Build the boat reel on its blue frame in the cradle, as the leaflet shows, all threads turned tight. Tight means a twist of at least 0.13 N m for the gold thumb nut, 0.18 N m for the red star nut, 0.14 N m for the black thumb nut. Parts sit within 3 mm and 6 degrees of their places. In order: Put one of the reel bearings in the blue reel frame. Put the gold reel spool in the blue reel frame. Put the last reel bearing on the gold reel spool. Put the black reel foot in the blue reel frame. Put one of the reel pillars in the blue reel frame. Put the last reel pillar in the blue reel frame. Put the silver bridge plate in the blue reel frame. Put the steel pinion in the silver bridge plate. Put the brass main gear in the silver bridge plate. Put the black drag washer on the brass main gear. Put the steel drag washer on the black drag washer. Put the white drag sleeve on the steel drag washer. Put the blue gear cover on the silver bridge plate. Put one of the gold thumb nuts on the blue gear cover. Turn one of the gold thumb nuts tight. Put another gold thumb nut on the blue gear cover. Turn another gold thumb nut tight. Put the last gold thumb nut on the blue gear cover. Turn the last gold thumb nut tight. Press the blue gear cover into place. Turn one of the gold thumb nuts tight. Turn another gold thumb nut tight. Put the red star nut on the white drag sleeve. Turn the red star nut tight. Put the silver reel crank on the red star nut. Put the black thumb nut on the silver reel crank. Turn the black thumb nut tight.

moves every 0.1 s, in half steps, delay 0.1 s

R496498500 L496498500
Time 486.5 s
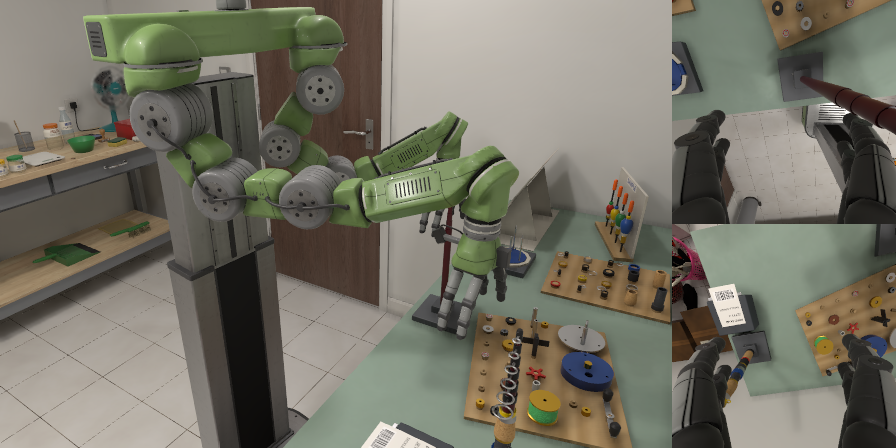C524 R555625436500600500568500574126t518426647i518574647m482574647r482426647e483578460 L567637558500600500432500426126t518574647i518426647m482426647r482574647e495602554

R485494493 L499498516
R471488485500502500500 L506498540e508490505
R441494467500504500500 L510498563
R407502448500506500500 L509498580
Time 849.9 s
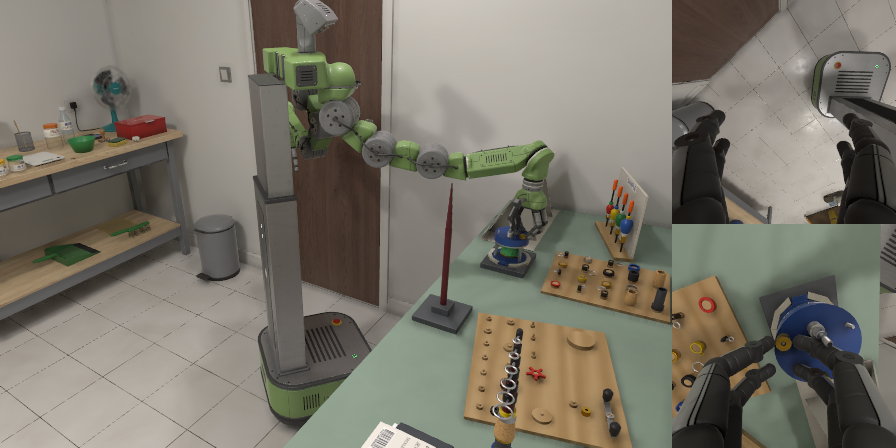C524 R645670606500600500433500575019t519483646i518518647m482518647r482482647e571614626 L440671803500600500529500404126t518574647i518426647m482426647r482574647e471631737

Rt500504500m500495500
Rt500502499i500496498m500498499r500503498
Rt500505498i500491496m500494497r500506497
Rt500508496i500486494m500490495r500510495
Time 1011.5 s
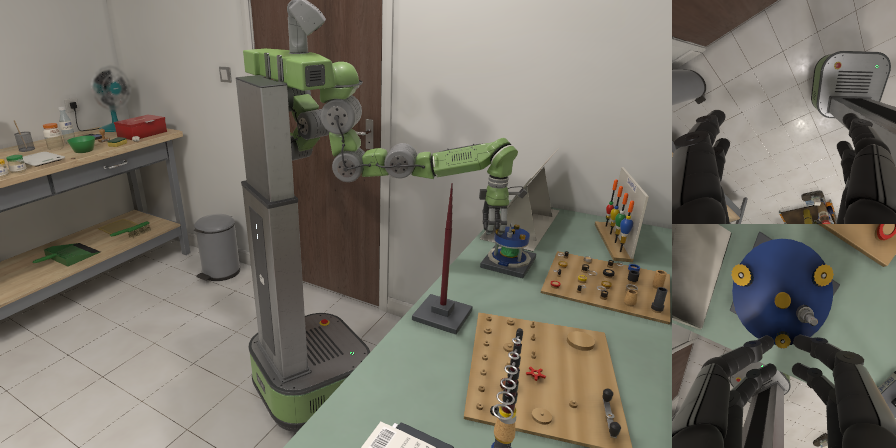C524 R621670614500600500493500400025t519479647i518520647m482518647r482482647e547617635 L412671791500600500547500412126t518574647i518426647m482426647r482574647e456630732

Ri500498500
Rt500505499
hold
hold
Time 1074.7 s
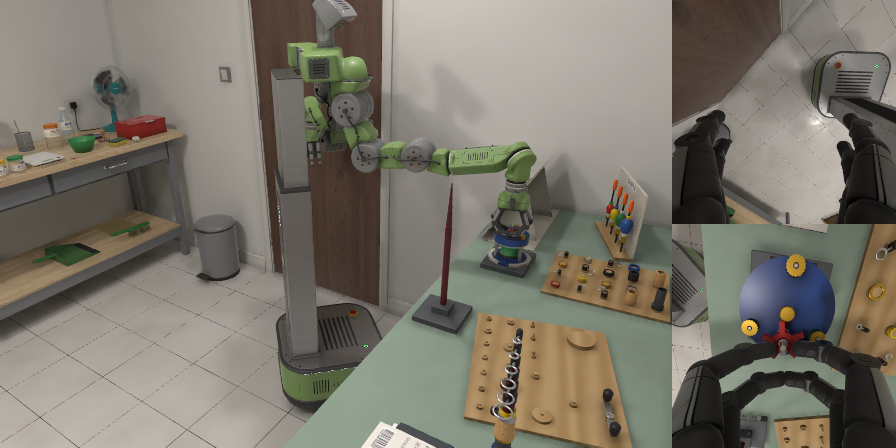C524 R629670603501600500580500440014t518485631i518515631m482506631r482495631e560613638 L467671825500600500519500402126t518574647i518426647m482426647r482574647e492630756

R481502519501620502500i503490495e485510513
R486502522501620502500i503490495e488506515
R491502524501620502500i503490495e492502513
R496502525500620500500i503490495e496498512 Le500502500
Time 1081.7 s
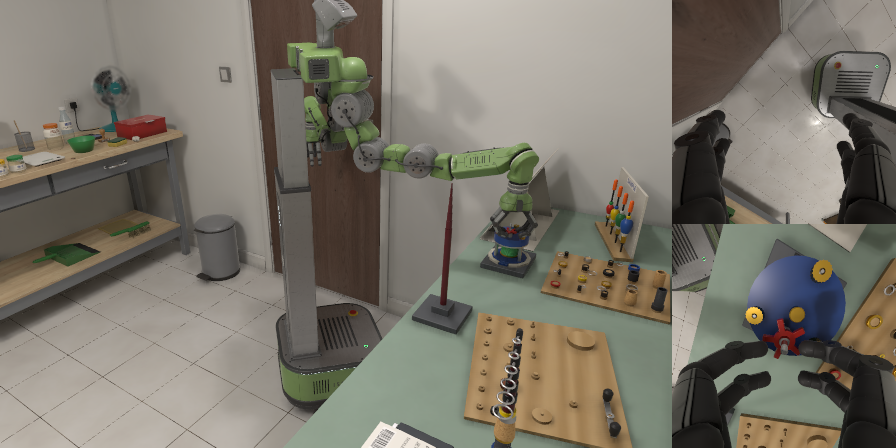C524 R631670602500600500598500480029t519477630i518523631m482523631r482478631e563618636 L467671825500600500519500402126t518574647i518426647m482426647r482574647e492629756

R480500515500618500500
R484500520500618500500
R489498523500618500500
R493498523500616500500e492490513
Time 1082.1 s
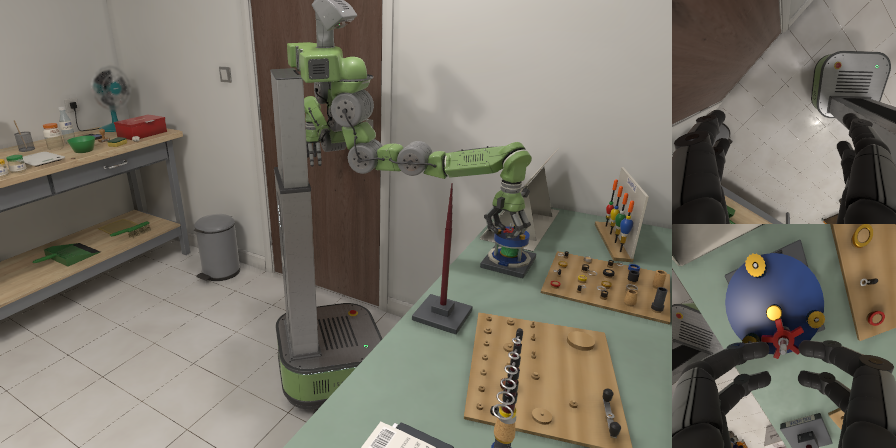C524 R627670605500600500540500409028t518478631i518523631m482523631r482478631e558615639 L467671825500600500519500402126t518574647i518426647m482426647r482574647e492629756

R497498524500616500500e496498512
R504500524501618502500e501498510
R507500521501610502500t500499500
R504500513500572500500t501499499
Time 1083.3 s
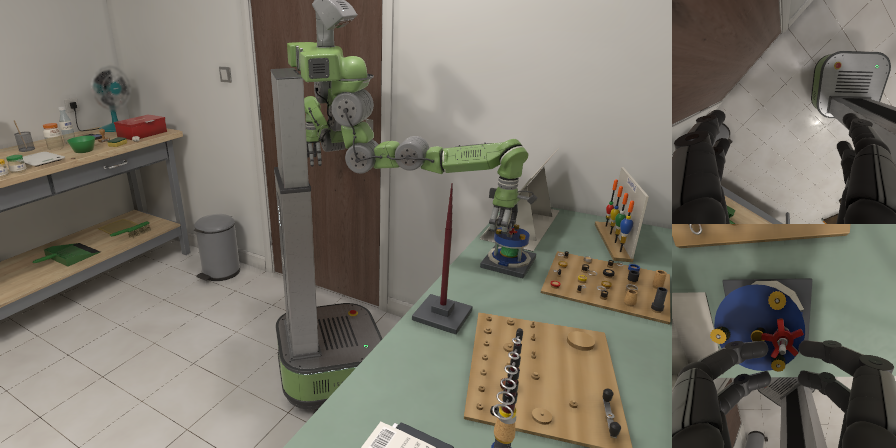C524 R627669610500600500453500412029t519477630i518523631m482523631r482478631e557613641 L467671825500600500519500402126t518574647i518426647m482426647r482574647e492629756

R492492482500400500500
R495496478500386500500
R501498477500384500500e510522486 Le500498500
R506500479500384500500
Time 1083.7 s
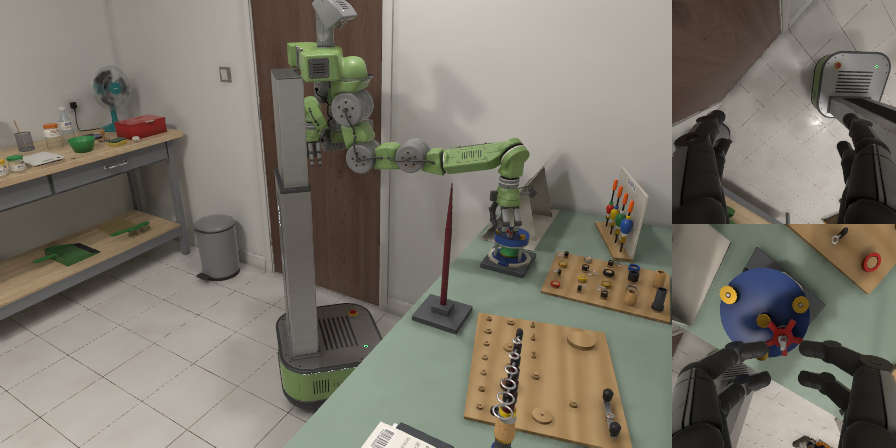C524 R627668606500600500527500404029t519477630i518523631m482523631r482478631e558615639 L467671825500600500519500402126t518574647i518426647m482426647r482574647e492629756

R510498480500384500500
R513496483500384500500
R515498487500384500500
R518498492499384498500
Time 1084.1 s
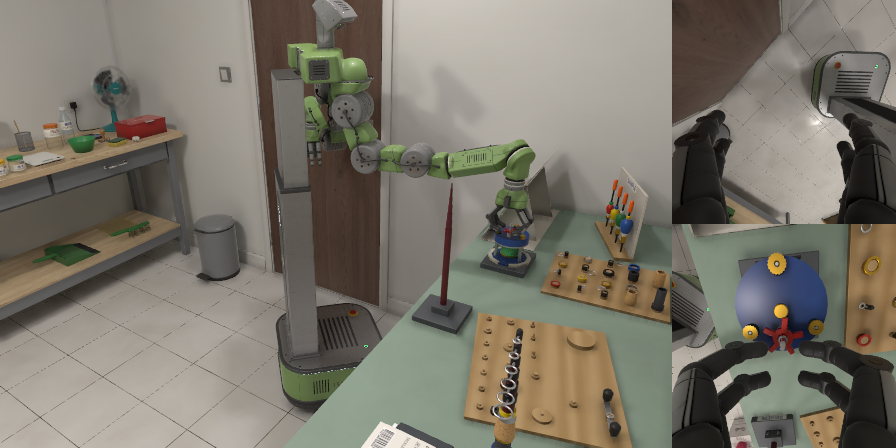C524 R629668603499600500584501446029t519477630i518523631m482523631r482478631e561617637 L468671825500600500519500402126t518574647i518426647m482426647r482574647e492629756

R522498497499384498500
R522498503500382500500e522514495 Le500498500
R521498506500382500500
R518498511499384498500
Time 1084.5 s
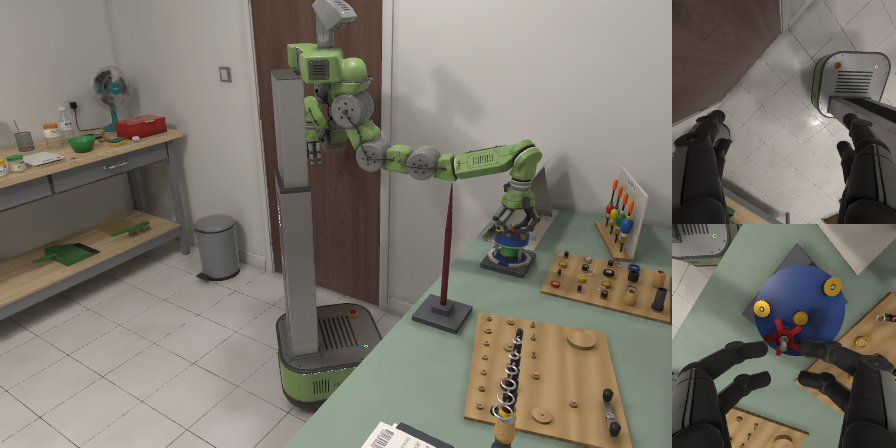C524 R634668602499600500596501527029t519477630i518523631m482523631r482478631e566619635 L467671825500600500519500402126t518574647i518426647m482426647r482574647e492629756

R516498516499384498500
R513498519500384500500
R509498520500384500500
R504498524500384500500
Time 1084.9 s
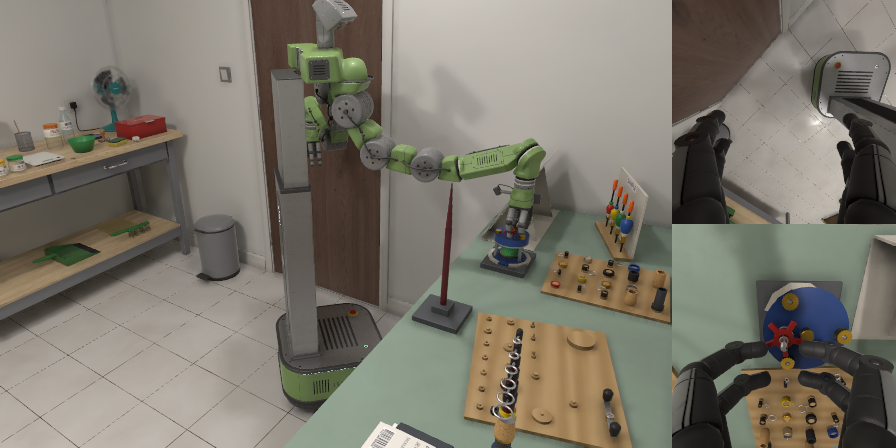C524 R638668605500600500544500590029t519477630i518523631m482523631r482478631e569621636 L467671825500600500519500402126t518574647i518426647m482426647r482574647e492629756

R502498525500384500500
R496498525500384500500
R491498522500384500500
R485498520500384500500
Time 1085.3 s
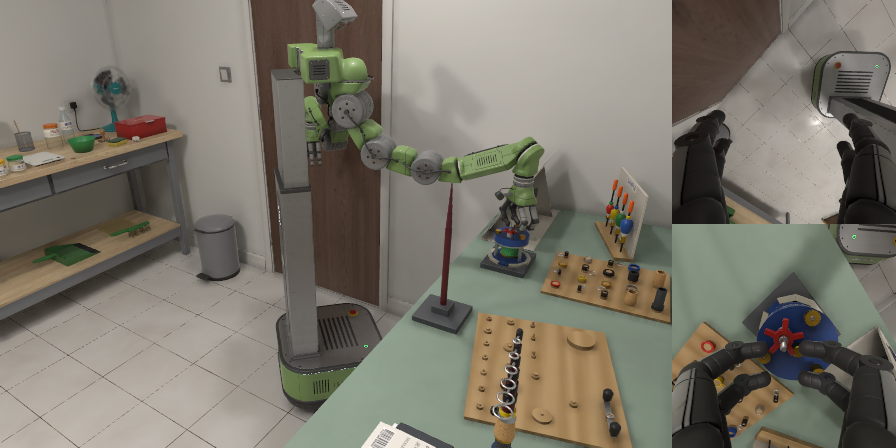C524 R638668610500600500463500593029t519477630i518523631m482523631r482478631e569624638 L467671825500600500519500402126t518574647i518426647m482426647r482574647e492629755

R481498519500384500500
R480498515502384499500
R479498511500392500500e485512507
R485498505500430500500e489502504 Le499508503
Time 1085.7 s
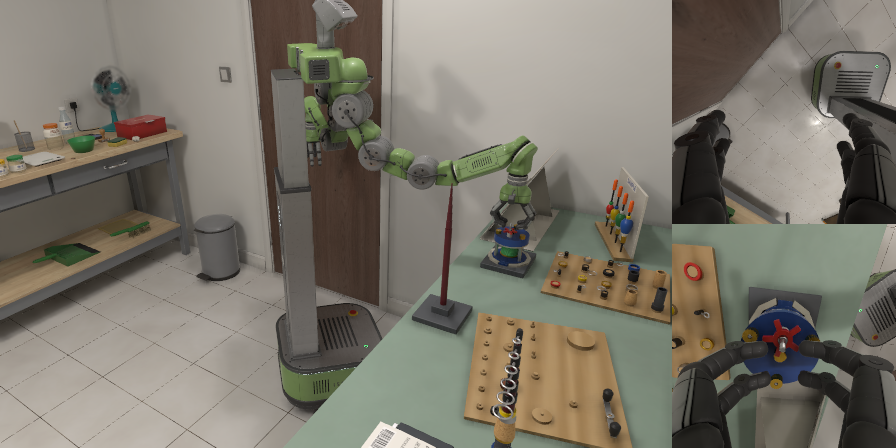C524 R634668613500600500404500527029t519477630i518523631m482523631r482478631e566629640 L467671825500600500519500402126t518574647i518426647m482426647r482574647e492628755

R492500503500472500500
R496500501
hold
hold
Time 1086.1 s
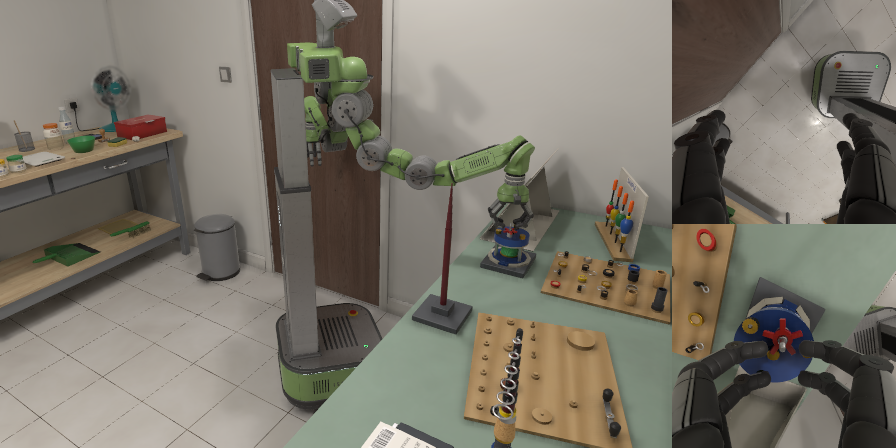C524 R633668614500600500401500514029t519477630i518523631m482523631r482478631e565629641 L467671825500600500519500402126t518574647i518426647m482426647r482574647e492630756

R498508501500502500500
R500514500500512500500
R508510497500552500500
R516502492500594500500
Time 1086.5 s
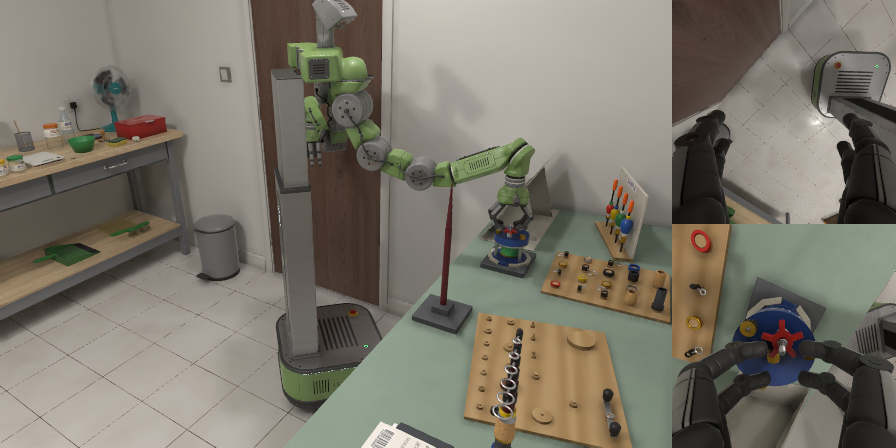C524 R634670613500600500402500522029t519477630i518523631m482523631r482478631e565630641 L467671825500600500519500402126t518574647i518426647m482426647r482574647e492630756

R519498487500616500500
R515500482500620500500
R510500480500620500500t499500501
R505498477499620498500
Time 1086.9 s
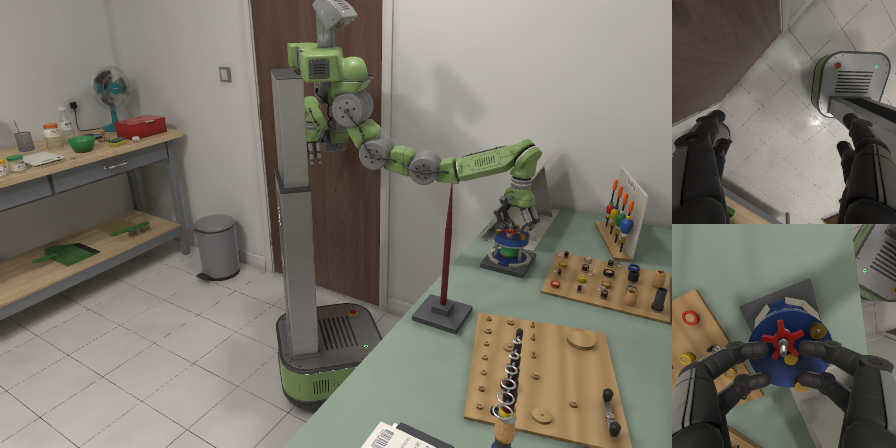C524 R638670611499600500449500586029t519478630i518523631m482523631r482478631e568625639 L467671825500600500519500402126t518574647i518426647m482426647r482574647e492630756

R501498477499620498500
R496500476500620500500e500486487
R491500478500620500500
R487498479500620500500
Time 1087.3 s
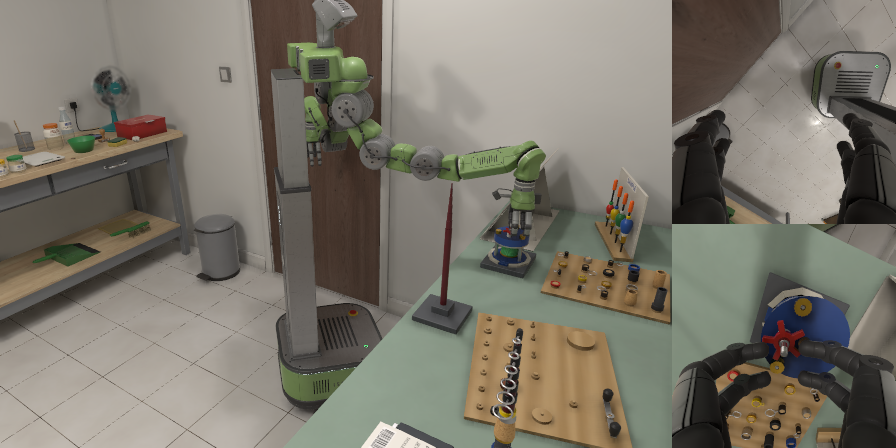C524 R638670605500600500542500591029t518478630i518523631m482523631r482478631e569619636 L467671825500600500519500402126t518574647i518426647m482426647r482574647e492630756

R482498483500620500500
R478498486499620498500t500499502
R474500492499620498500
R474498498500620500500e480498503
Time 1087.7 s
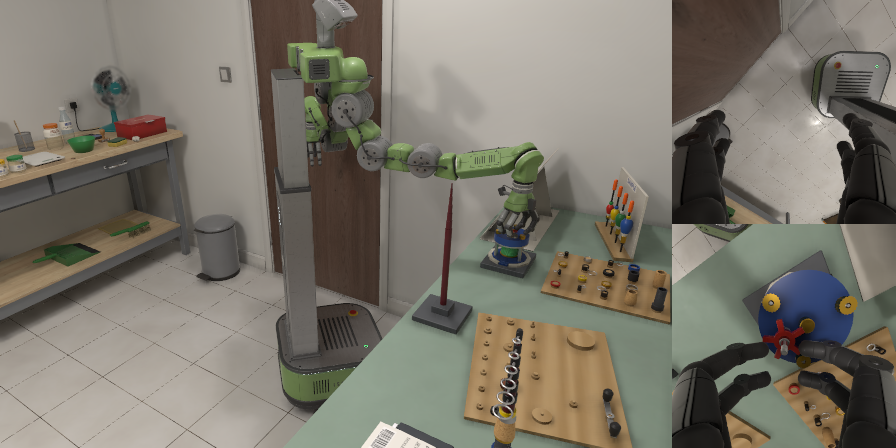C524 R635670602500600500593500537029t518478631i518523631m482523631r482478631e566617635 L467671825500600500519500402126t518574647i518426647m482426647r482574647e492630756

R473498503500620500500
R475498506500620500500t501500500
R477500512500620500500t501500499
R480498517500620500500
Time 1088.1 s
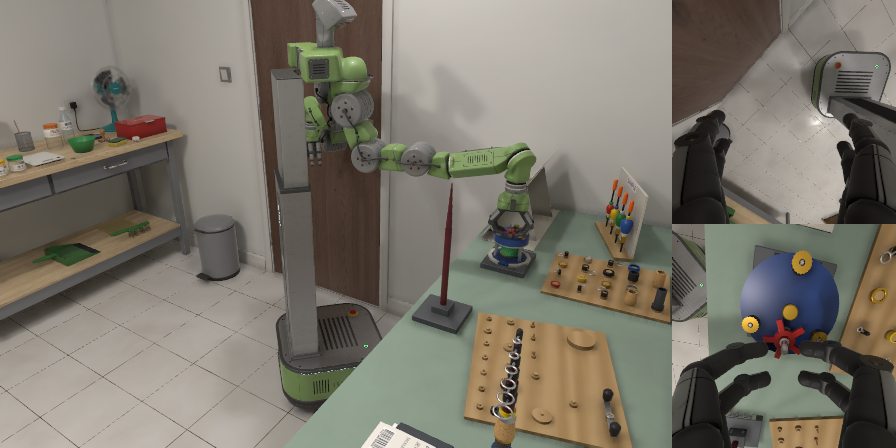C524 R630670602500600500589500454030t518477632i518523631m482523631r482478631e562616636 L467671825500600500519500402126t518574647i518426647m482426647r482574647e492630756

R484498520500620500500
R488498521500620500500t500501499e487490513
R493498523501620502500e492500513
R497498524501620502500e496504512
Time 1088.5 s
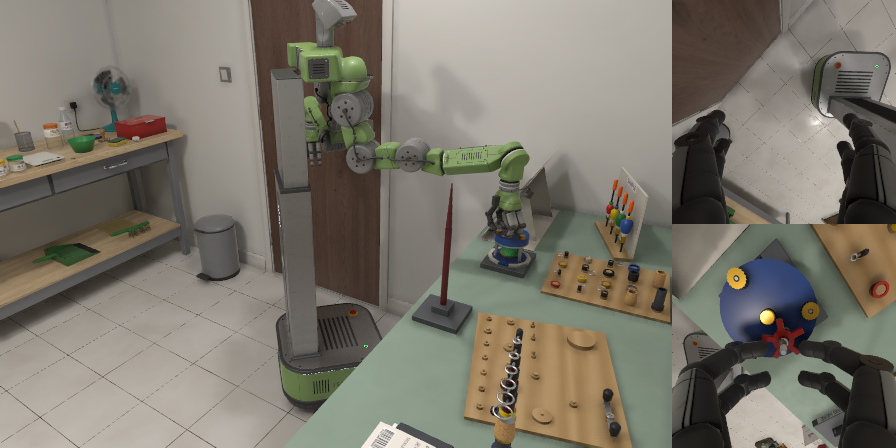C524 R627670606500600500523500403030t519477631i518523631m482523631r482478631e558613639 L467671825500600500519500402126t518574647i518426647m482426647r482574647e492630756

R504500524500620500500e499502511
R507498521500610500500e501494510
R501492510500554500500
R497484497500488500500
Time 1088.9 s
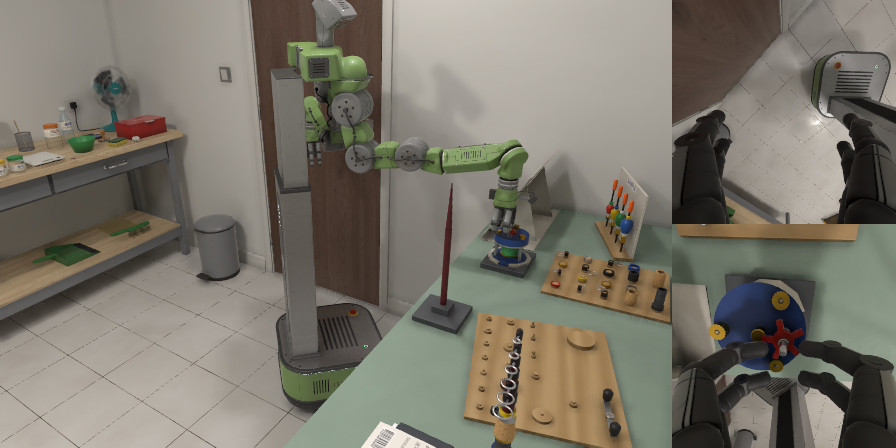C524 R628670611500600500447500415029t519477630i518523631m482523631r482478631e557614642 L467671825500600500519500402126t518574647i518426647m482426647r482574647e492629756

R493486485500432500500
R493490479500400500500
R495496478500386500500
R501498477500382500500
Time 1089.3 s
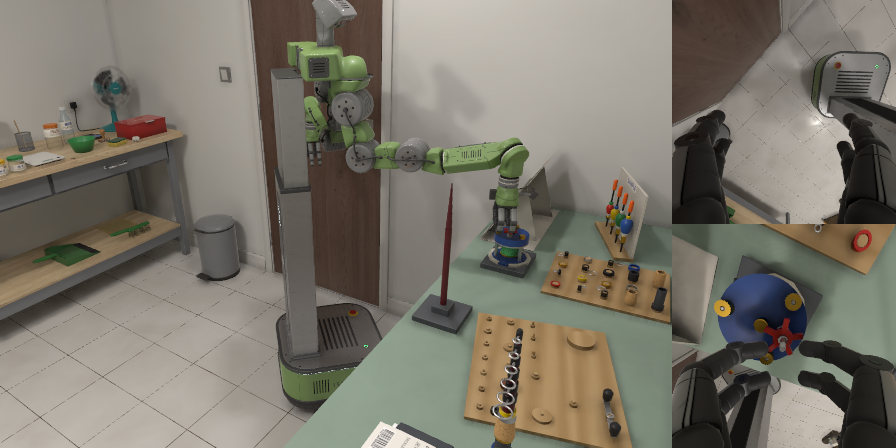C524 R627668608500600500495500400029t519478630i518523631m482523631r482478631e557614641 L467671825500600500519500402126t518574647i518426647m482426647r482574647e492629756

R506500479500382500500
R510498480500384500500
R513498483500384500500
R515498487499384498500
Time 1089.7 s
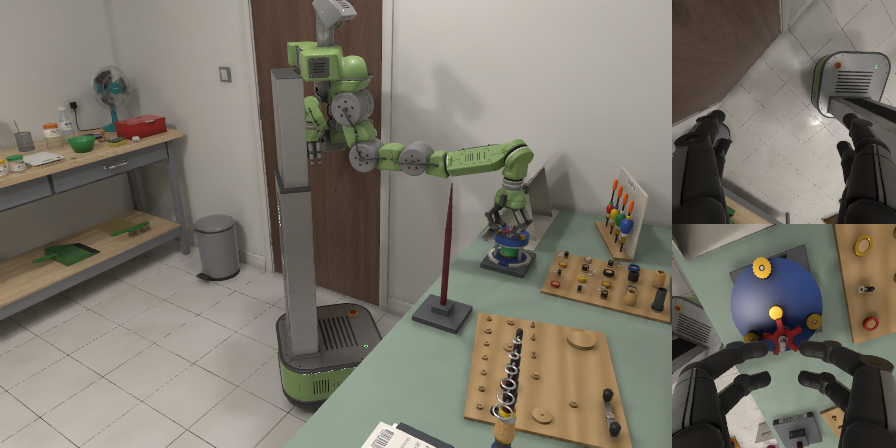C524 R629668603499600500578501438029t519478630i518523631m482523631r482478631e561616637 L467671825500600500519500402126t518574647i518426647m482426647r482574647e492629756

R518498492499384498500e520514491
R520498497500384500500
R522498501500384500500
R521496506500384500500
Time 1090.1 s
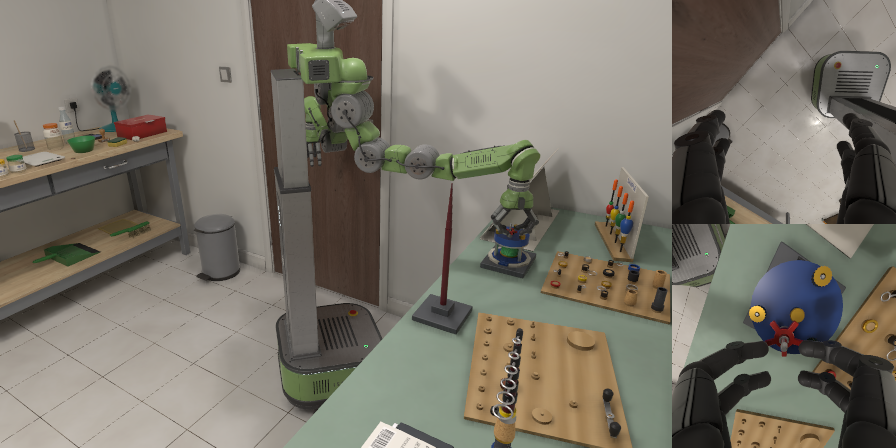C524 R633668602499600500600501506029t519478630i518523631m482523631r482478631e564618635 L467671825500600500519500402126t518574647i518426647m482426647r482574647e492630756

R518498511500382500500
R516498516499384498500
R513498519501384497500
R509498522500384500500
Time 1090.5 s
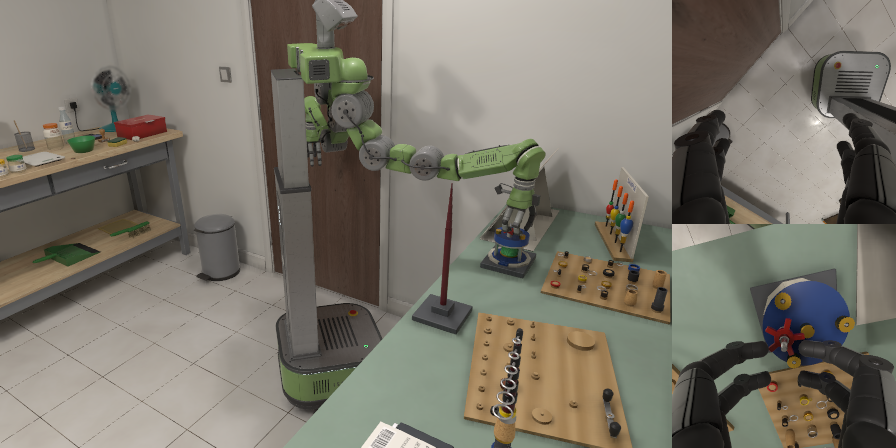C524 R637668605500600500553500585029t519478630i518523631m482523631r482478631e568620636 L467671825500600500519500402126t518574647i518426647m482426647r482574647e492630756

R506496523500384500500
R501498523500392500500
R499498515500430500500
R498500507500472500500
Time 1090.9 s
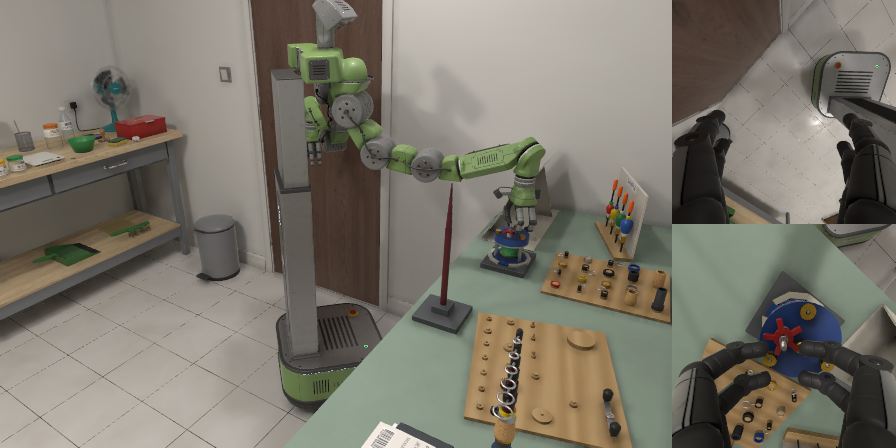C524 R639668608499600500489500599029t519478630i518523631m482523631r482478631e569622637 L467671825500600500519500402126t518574647i518426647m482426647r482574647e492630756

R498498501
Re500510500
hold
hold
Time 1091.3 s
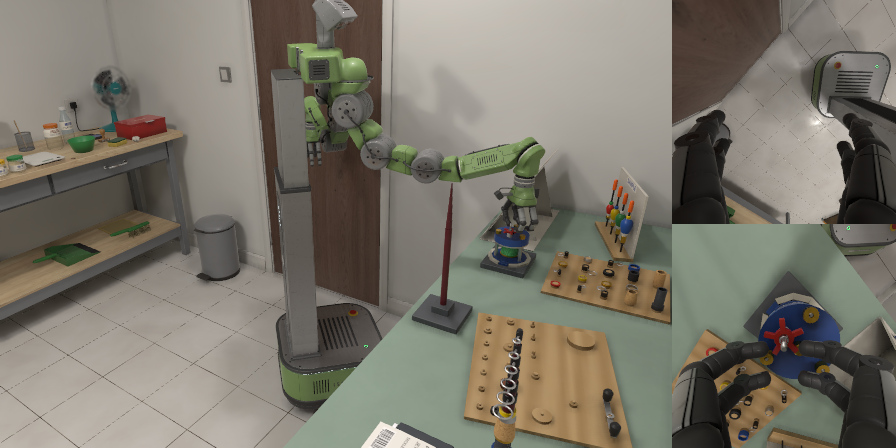C524 R639668609499600500483500599029t519478630i518523631m482523631r482478631e569623638 L467671825500600500519500402126t518574647i518426647m482426647r482574647e492630756

R497506503499490498500
R495514504
R497512497500530500500
R497502486500578500500
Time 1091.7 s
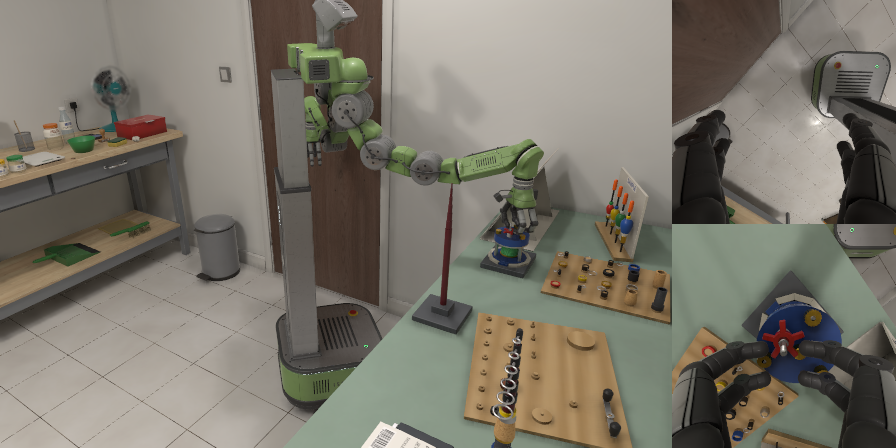C524 R638670609500600500481500598029t519478630i518523631m482523631r482478631e569624638 L467671825500600500519500402126t518574647i518426647m482426647r482574647e492630756

R495498478500604500500e501490489 Le500498500
R491498478500610500500
R487498481500610500500
R482498485500610500500t499499501
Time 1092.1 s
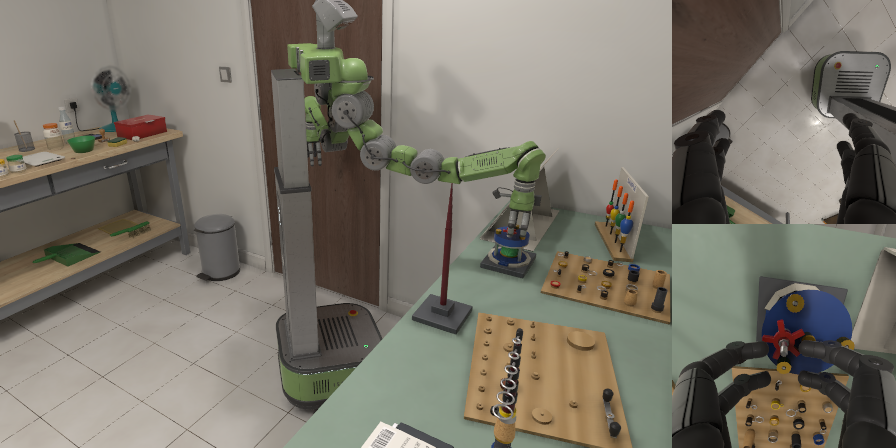C524 R638670605500600500551500586029t519478630i518523631m482523631r482478631e569622636 L468671825500600500519500402126t518574647i518426647m482426647r482574647e492630756

R479498488500610500500
R478498491500610500500
R476500497500610500500e480500503
R477500499500610500500e480504504
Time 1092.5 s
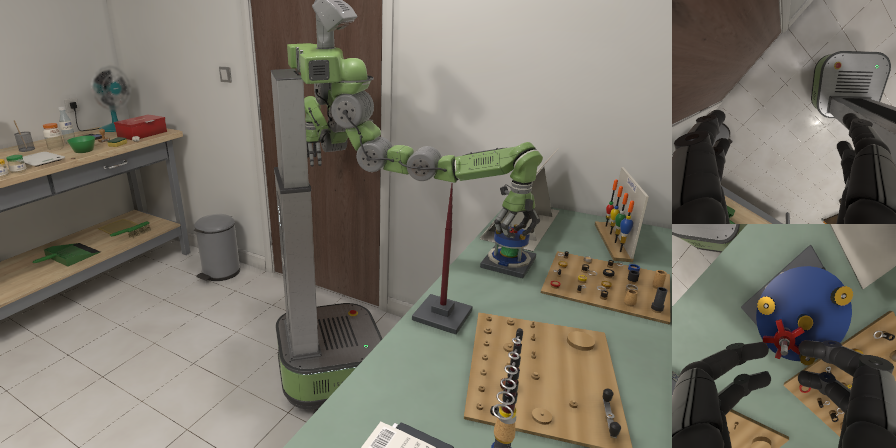C524 R633670602500600500599500514029t518477631i518523631m482523631r482478631e565620635 L467671825500600500519500402126t518574647i518426647m482426647r482574647e492630756

R476500504500610500500
R477498508500610500500
R479500513500610500500
R482498515500610500500
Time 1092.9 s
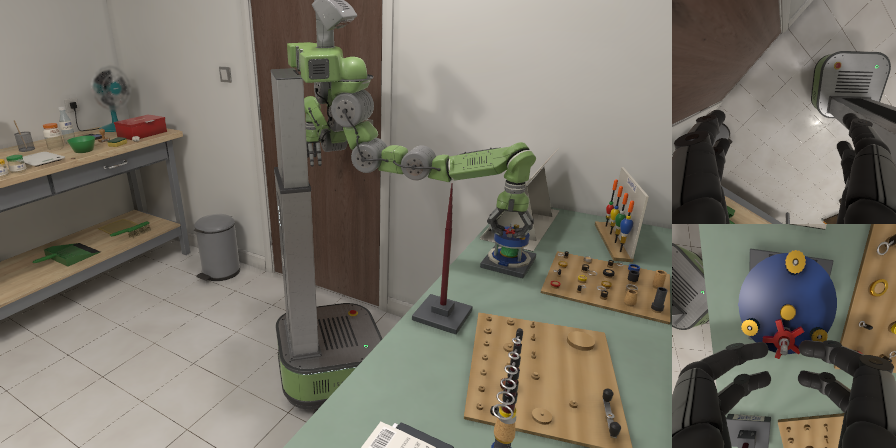C524 R629670603500600500585500447030t518477631i518523631m482523631r482478631e562619636 L467671825500600500519500402126t518574647i518426647m482426647r482574647e492629756

R485498518500610500500
R488500521500610500500t501500500e487492513
R493500523500610500500e490492514 Le500500500
R497498522500610500500
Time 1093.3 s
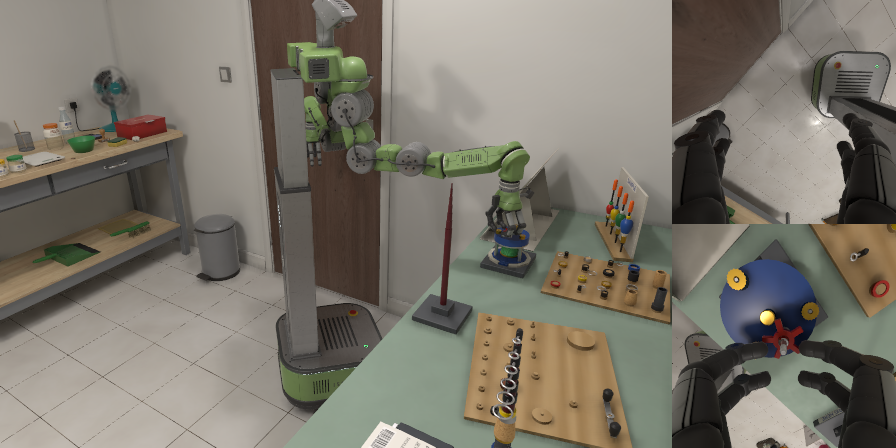C524 R627670607500600500513500401030t518477631i518523631m482523631r482478631e557617640 L467671825500600500519500402126t518574647i518426647m482426647r482574647e492629756

R501498523500610500500t500501500
R504498520501600502500
R503492508501546502500
R499484496500484500500
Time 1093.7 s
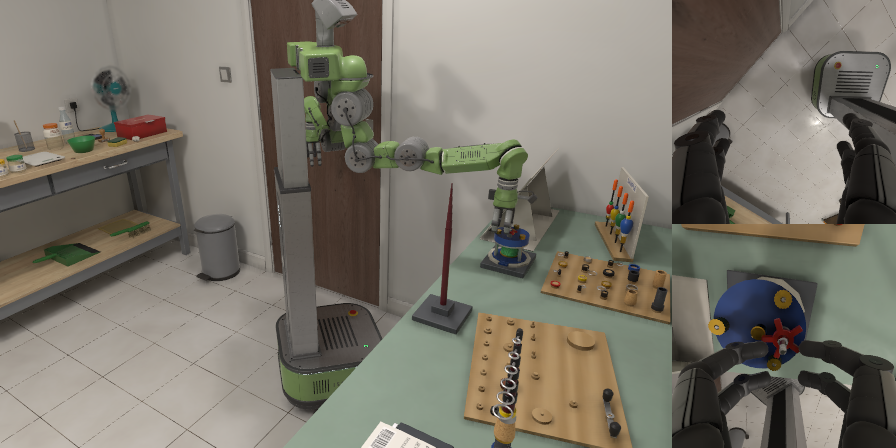C524 R627670611500600500453500412030t518477631i518523631m482523631r482478631e557613642 L467671825500600500519500402126t518574647i518426647m482426647r482574647e492629756

R496484487499430498500e500510494
R493490479500400500500
R496496476500386500500
R503496476500384500500
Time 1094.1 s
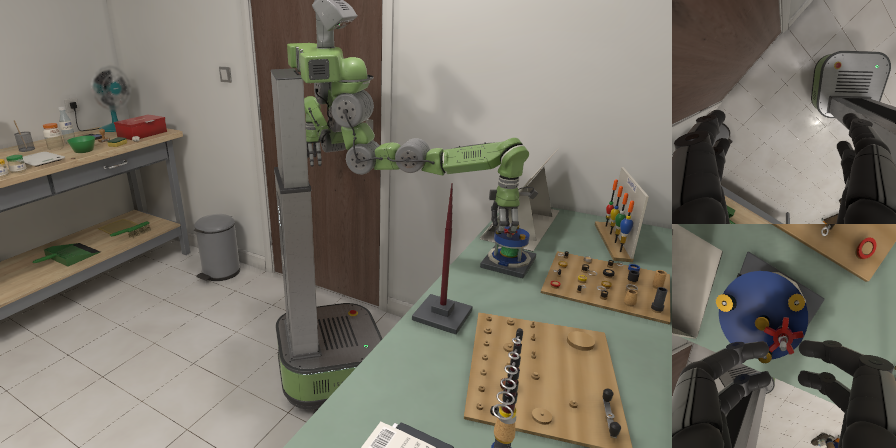C524 R627668607500600500514500401029t518478631i518523631m482523631r482478631e558615640 L467671825500600500519500402126t518574647i518426647m482426647r482574647e492630756

R506502481500384500500
R511500482500384500500
R514498485499382498500
R517496488499382498500
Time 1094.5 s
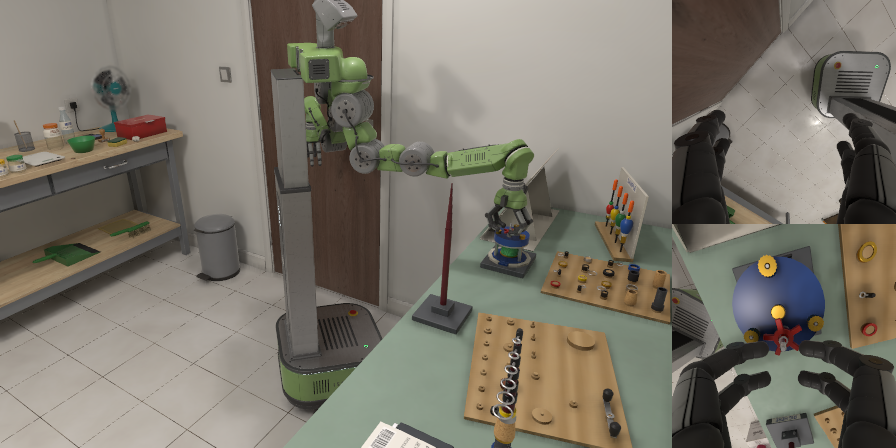C524 R629668603500600500583500444029t518478631i518523631m482523631r482478631e561617637 L467671825500600500519500402126t518574647i518426647m482426647r482574647e492630756

R519498494500384500500
R520498497500384500500
R522498503499384498500
R519498506499392498500
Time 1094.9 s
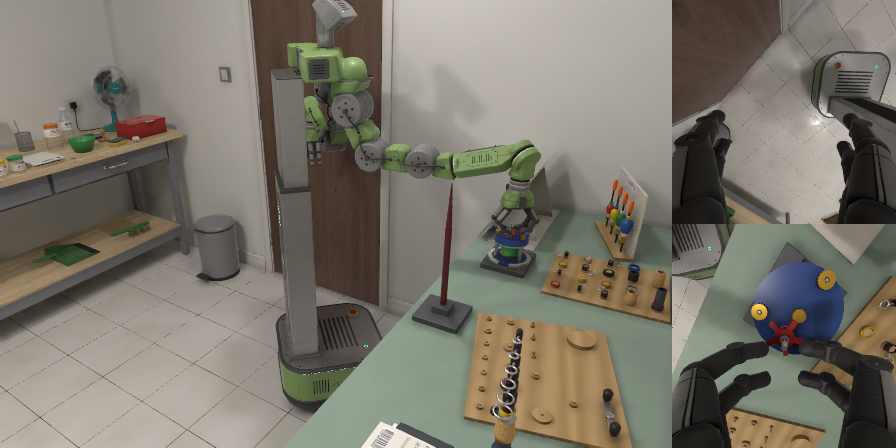C524 R634668602500600500597500524029t518478631i518523631m482523631r482478631e566618635 L467671825500600500519500402126t518574647i518426647m482426647r482574647e492630756

R511498507500430500500
R503498503500472500500
Re503518501
R496498501
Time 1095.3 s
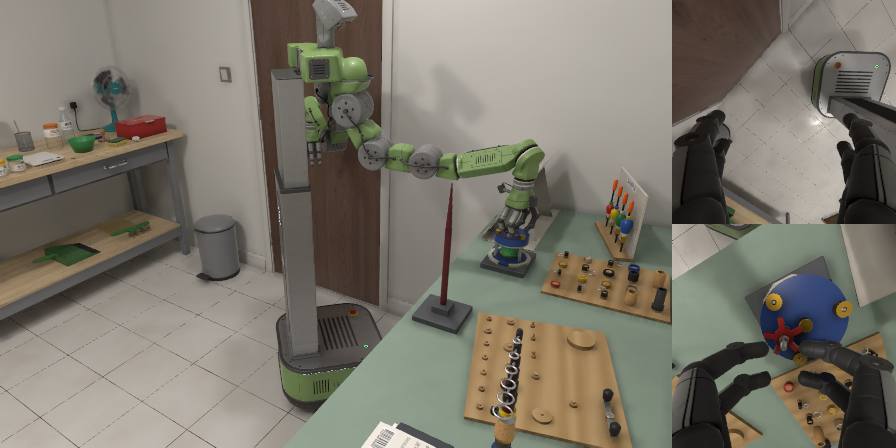C524 R636668603500600500585500553029t518478631i518523631m482523631r482478631e567618635 L467671825500600500519500402126t518574647i518426647m482426647r482574647e492630756

hold
hold
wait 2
R501508504500484500500
R504516505500472500500t500502500i500497500m500497500r500503500
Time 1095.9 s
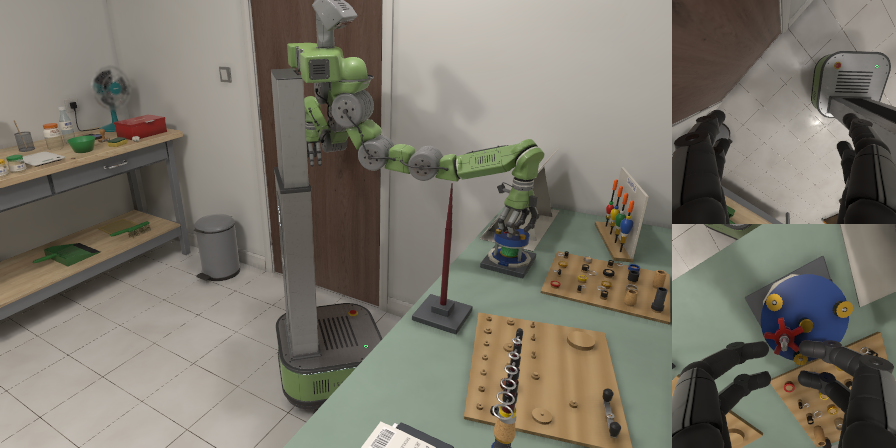C524 R636668603500600500585500553029t518478631i518523631m482523631r482478631e567619635 L467671825500600500519500402126t518574647i518426647m482426647r482574647e492630756

R503514503499478498500t500505500i500495500m500495500r500505500
R501502502499490498500i500495500m500495500r500505500e503512501 Le500498500
R498498501i500495500m500495500r500505500
Rt500502500i500495500m500495500r500505500
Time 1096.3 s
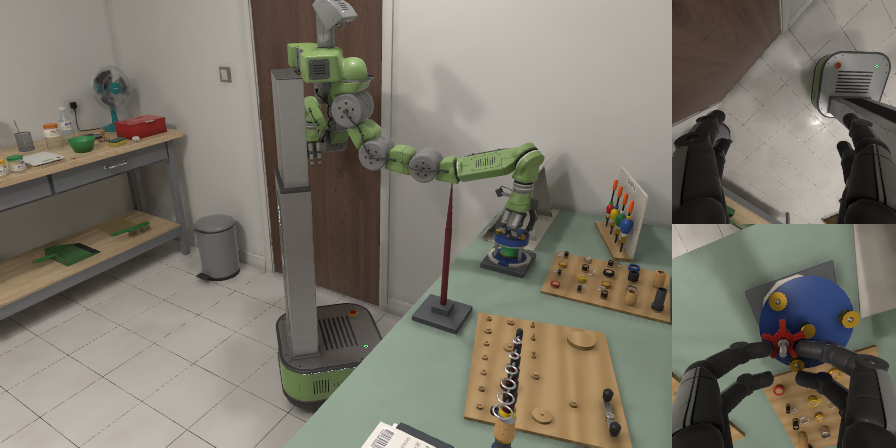C524 R637671603500600500577500564021t518482631i518519631m482519631r482481631e568621635 L468671825500600500519500402126t518574647i518426647m482426647r482574647e492630756

Rt500502500i500495500m500495500r500505500
Rt500503500i500499500m500495500r500505500
Rt500504500m500495500r500505500
Rt500501498i500495497m500497498r500503498
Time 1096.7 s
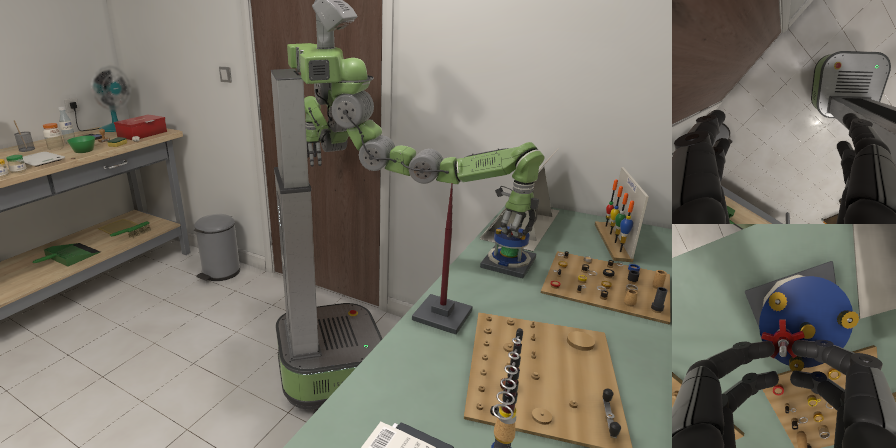C524 R637670603500600500577500564016t518484631i518516632m482513631r482487631e568622635 L467671825500600500519500402126t518574647i518426647m482426647r482574647e492630756

Rt500503497i500491495m500494496r500506496
R498498501500506500500t500505496i500487493m500492494r500508494
R492498496500528500500m500494496
R487498494500554500500t500508497i500486494m500494498r500506498
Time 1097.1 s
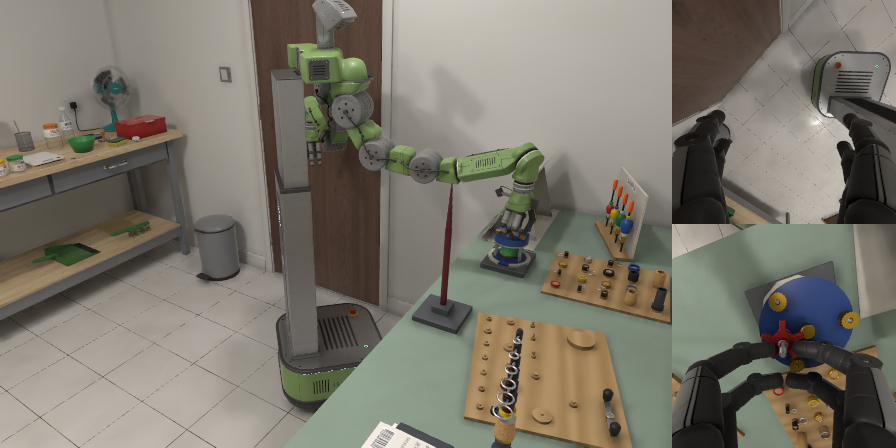C524 R637671603500600500578500563016t518484630i518516631m482507628r482493628e568622635 L467671825500600500519500402126t518574647i518426647m482426647r482574647e492630756

R485498492500568500500
R484498495500572500500t500508496
R482498497500572500500t500507496i500488494m500496498r500504498
R483500499500572500500t500506496m500497498r500503498
